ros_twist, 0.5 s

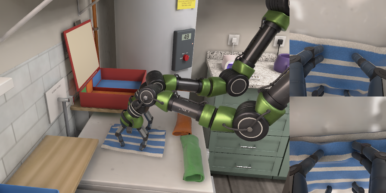R 645 -72 24, 0 0 -100, -100 5 0, 60, tips 0 -39 145, 12 38 147, -12 38 147. L 650 59 24, -1 0 -100, 100 -4 -1, 60, tips 0 39 145, 12 -38 146, -12 -38 146. Base. Camera 501 887 628, 11 -90 -42, -99 -13 1

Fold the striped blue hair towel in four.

right_twist: {linear: {x: 0.000, y: 0.000, z: -0.004}, angular: {x: 0.00, y: 0.00, z: 0.00}}
right_gripper: {position: 0.050}
right_thumb: {thumb_x: 0.000, thumb_y: 0.015, thumb_z: -0.002}
right_index: {index_x: 0.000, index_y: -0.010, index_z: -0.003}
right_middle: {middle_x: 0.000, middle_y: -0.009, middle_z: -0.002}
left_twist: {linear: {x: 0.000, y: 0.001, z: -0.007}, angular: {x: 0.00, y: 0.00, z: 0.00}}
left_gripper: {position: 0.050}
left_thumb: {thumb_x: 0.000, thumb_y: -0.014, thumb_z: -0.002}
left_index: {index_x: 0.000, index_y: 0.011, index_z: 0.000}
left_middle: {middle_x: 0.000, middle_y: 0.011, middle_z: 0.000}
cmd_vel: {linear: {x: 0.000, y: 0.000}, angular: {z: 0.000}}
